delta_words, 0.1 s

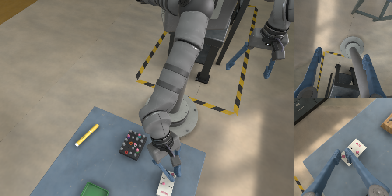R 96 675 130, 29 84 -46, -84 0 -54, 12. L 384 504 471, 0 100 0, -95 0 31, 124. Camera 734, 0 83 56, 100 0 0

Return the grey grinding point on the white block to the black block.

R up 17 away 1 ccw 1 L right 0
